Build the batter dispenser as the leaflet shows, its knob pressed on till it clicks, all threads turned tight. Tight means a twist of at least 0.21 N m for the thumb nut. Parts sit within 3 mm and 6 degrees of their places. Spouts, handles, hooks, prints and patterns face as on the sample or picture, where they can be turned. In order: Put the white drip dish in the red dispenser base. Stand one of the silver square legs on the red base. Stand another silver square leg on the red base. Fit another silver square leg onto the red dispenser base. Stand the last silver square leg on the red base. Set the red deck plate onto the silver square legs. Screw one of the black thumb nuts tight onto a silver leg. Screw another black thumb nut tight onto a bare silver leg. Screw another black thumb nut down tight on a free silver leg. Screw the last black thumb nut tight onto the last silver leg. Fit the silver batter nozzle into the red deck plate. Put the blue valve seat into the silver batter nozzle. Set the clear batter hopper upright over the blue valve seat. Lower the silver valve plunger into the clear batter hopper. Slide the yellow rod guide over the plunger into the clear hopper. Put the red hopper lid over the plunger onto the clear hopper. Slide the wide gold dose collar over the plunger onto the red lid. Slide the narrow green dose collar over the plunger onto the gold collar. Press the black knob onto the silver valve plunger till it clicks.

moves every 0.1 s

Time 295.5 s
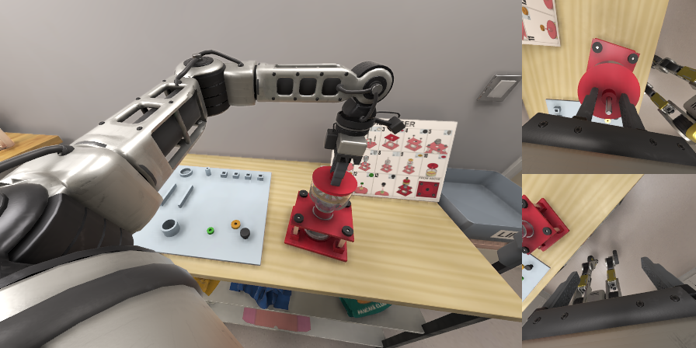C540 R584552260500600500578500437110e614508195 L546572329500600500473500404039e473519331 E539539

L500495500
L500488500
L496480500500500500505
L489473500
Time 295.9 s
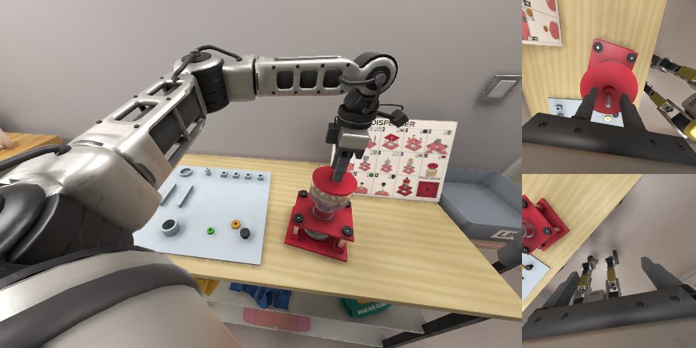C540 R584552260500600500578500437110e614508195 L545567329500600500473500404044e473517331 E539539

L477479502
L464496503
L456511503
L454521503
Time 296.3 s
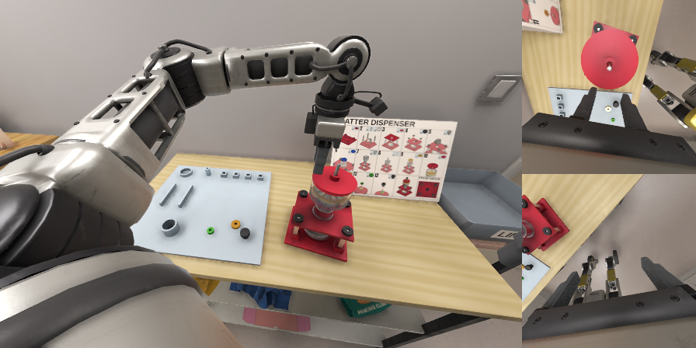C540 R584552260500600500578500437110e614508195 L531564330501600500473500404044e459517333 E539539

L455527503
L457531503
L458532503
L459533503e460512491
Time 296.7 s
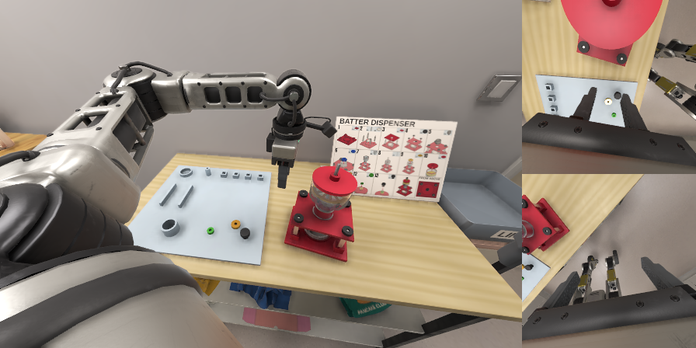C540 R584552260500600500578500437110e614508195 L512577332501600500473500404044e439524332 E539539

L460534503
L462535502
L463537502
L464538503
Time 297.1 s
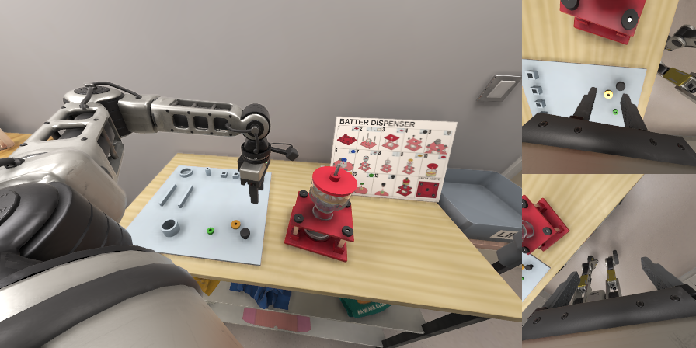C540 R584553260500600500578500437110e614509195 L494593333501600500473500404044e422530326 E539539

L466539503
L469541502
L474543502
L481544501
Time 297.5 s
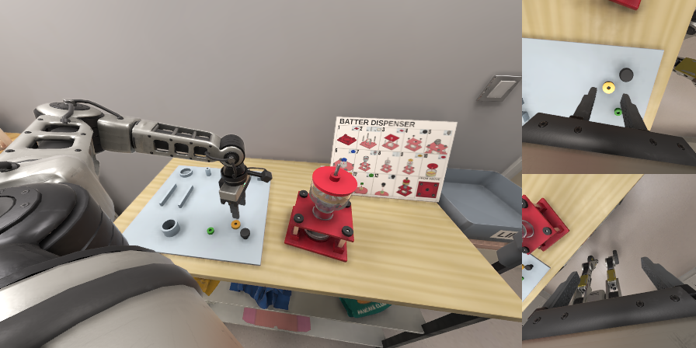C540 R584553260500600500578500437110e614509195 L481612334501600500473500404044e413535320 E539539

L488536501
L494522501
L498511500
L500505500
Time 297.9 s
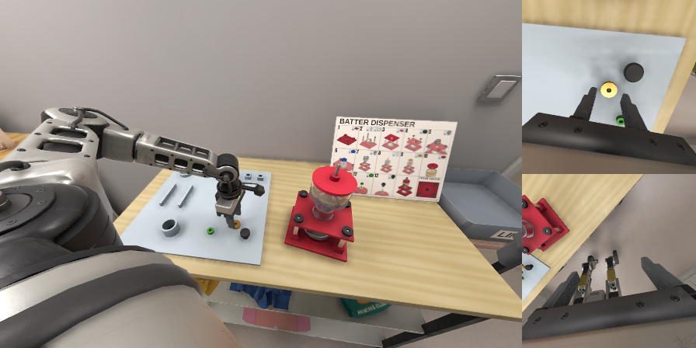C540 R584553260500600500578500437110e614509195 L477623334500600500473500404044e413537320 E539539

L501502500
hold
hold
L500500500
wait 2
L500504500
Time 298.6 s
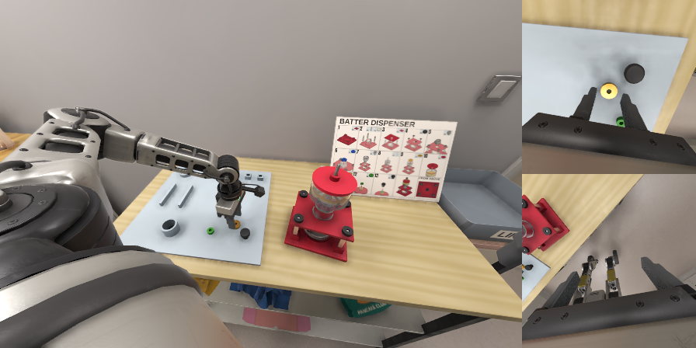C540 R584553260500600500578500437110e614509195 L477623334500600500473500404044e413537320 E539539

L500508500
L499512500
L499514500
L500509500
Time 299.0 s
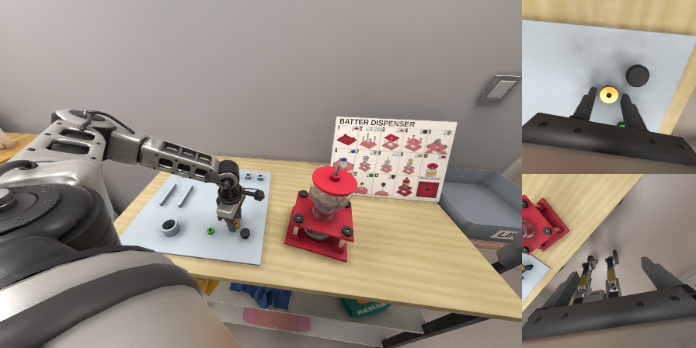C540 R584553260500600500578500437110e614509195 L477628334500600500473500404044e415539321 E539539

L500504500
hold
hold
L500500500500500500476
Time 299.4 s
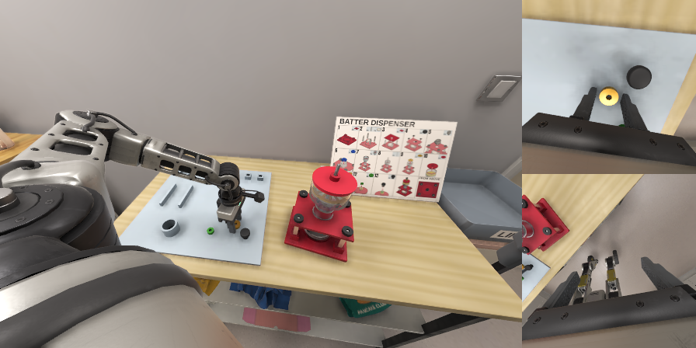C540 R584553260500600500578500437110e614509195 L477629334500600500473500404044e415539321 E539539

hold
hold
hold
L500498500
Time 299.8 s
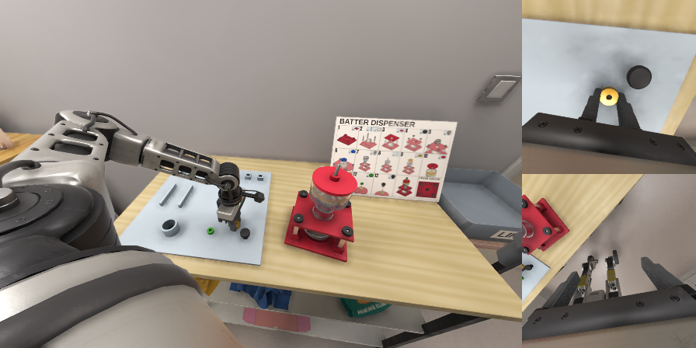C540 R584553260500600500578500437110e614509195 L477629334500600500473500404029e415539321 E539539

L500492500
L501484500
L503472500
L507460500
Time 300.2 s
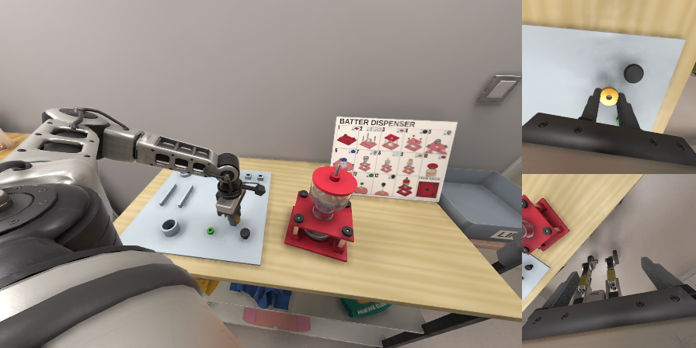C540 R584553260500600500578500437110e614509195 L478620334501600500473500404029e413537320 E539539

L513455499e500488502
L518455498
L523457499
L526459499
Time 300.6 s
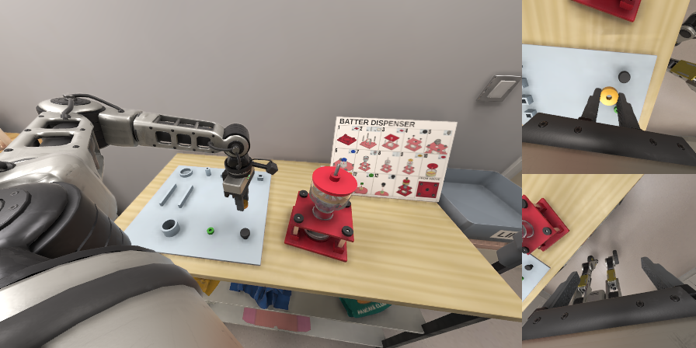C540 R584553260500600500578500437110e614509195 L487600333500600500473500404029e415533321 E539539

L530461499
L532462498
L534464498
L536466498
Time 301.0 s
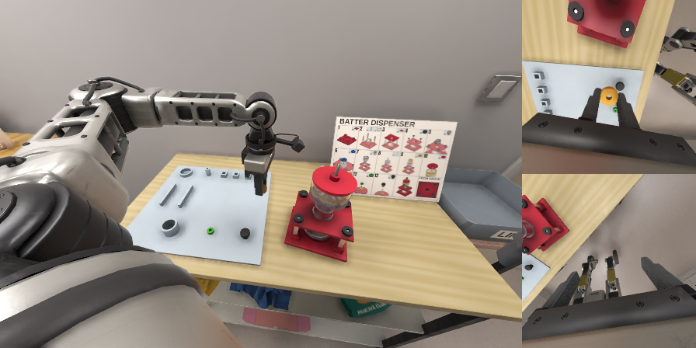C540 R584553260500600500578500437110e614508195 L501583333500600500473500404029e427528328 E539539

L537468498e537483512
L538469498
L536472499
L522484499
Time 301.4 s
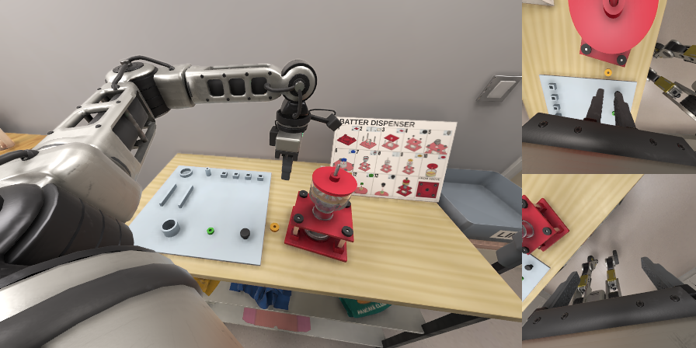C540 R584553260500600500578500437110e614509195 L517571332500600500473500404020e443521332 E539539

hold
hold
L499496500500500499524
L500495500499499498500
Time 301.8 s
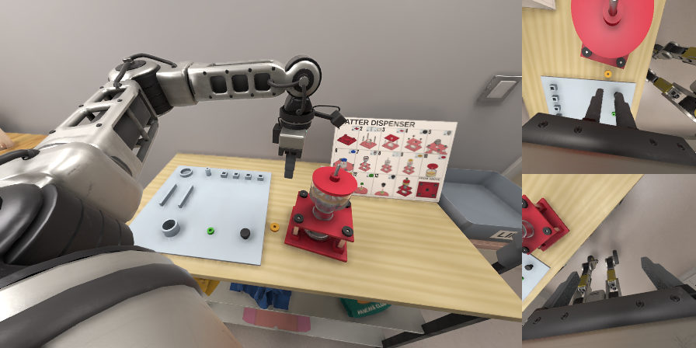C540 R584553260500600500578500437110e614509195 L517569332501600500473500404038e445520332 E539539

L498509500499497495500
L495528501498495492500
L493542501498493490500
L493550501498492489500
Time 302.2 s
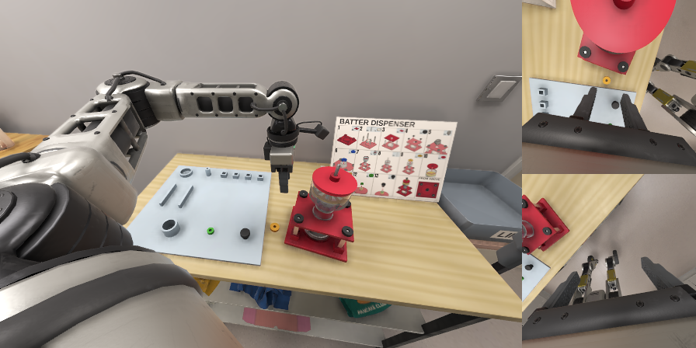C540 R584553260500600500578500437110e614509195 L515583332514599498482500402044e437526331 E539539

L494553501498493489500
L495553501499495491500
L497553501499496493500e491516496
L498553500499497496500e499513499
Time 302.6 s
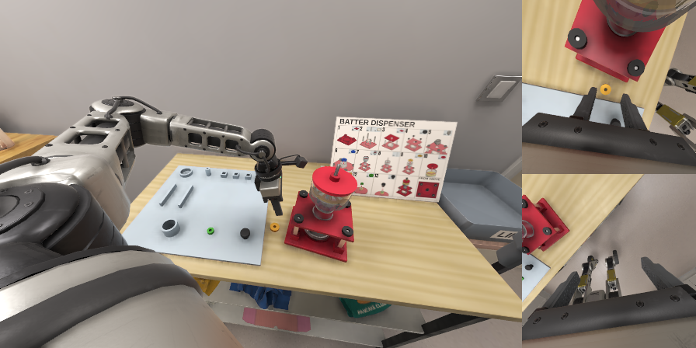C540 R584553260500600500578500437110e614509195 L513607332526597497490500401044e429535329 E539539

L499551501500499498500
L499546500
L499531500500500499500
L500516500
